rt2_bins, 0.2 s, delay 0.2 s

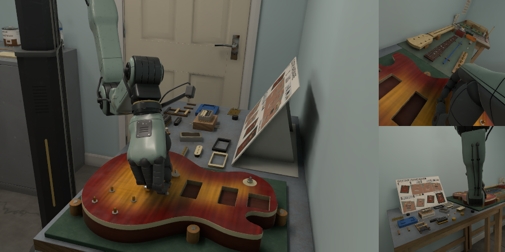R 204 -634 77, 25 -1 -97, -35 -93 -8, 5, tips 23 38 128, 24 71 131, 8 53 81, -14 50 72. Base. Camera 83 -1264 498, 24 89 -39, 97 -24 5

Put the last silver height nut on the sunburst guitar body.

0 128 128 124 128 128 128 255 128 128 128 128 128 128 128 128 128 128 128 128 128 128 128
